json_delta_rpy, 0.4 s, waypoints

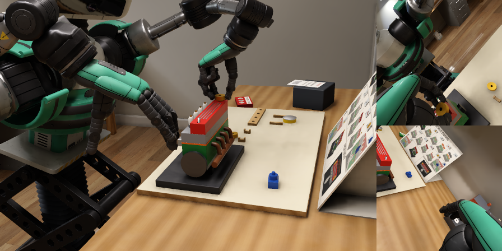R 458 -398 1027, 0 1 -100, 87 50 1, 96, tips 15 -12 123, 21 106 124, 4 106 125, -13 107 122, -28 104 102. L 463 47 980, 2 -3 -100, 97 -25 2, 21, tips 20 -28 124, 24 -64 125, 4 -64 125, -10 -43 56, -22 -42 51. Base. Camera 758 -907 1256, -35 87 -34, 93 36 -6

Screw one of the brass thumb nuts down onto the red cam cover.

{"right": {"position": {"x": 0.0, "y": 0.2, "z": 0.3}, "thumb": {"thumb_x": -0.1, "thumb_y": 0.0, "thumb_z": 0.0}}, "left": {"position": {"x": -0.7, "y": -0.2, "z": 1.1}, "rotation": {"roll": 1.2, "pitch": 1.4, "yaw": 35.5}, "grip": 0.38, "thumb": {"thumb_x": -3.5, "thumb_y": 7.1, "thumb_z": 0.0}, "index": {"index_x": 0.0, "index_y": -7.6, "index_z": 0.0}, "middle": {"middle_x": 1.0, "middle_y": -8.3, "middle_z": 0.0}, "ring": {"ring_x": 0.0, "ring_y": 2.1, "ring_z": 5.7}, "little": {"little_x": 0.5, "little_y": 1.0, "little_z": 4.0}}, "base": {"forward": 0.0, "left": -0.1, "turn_left": 0.0}}
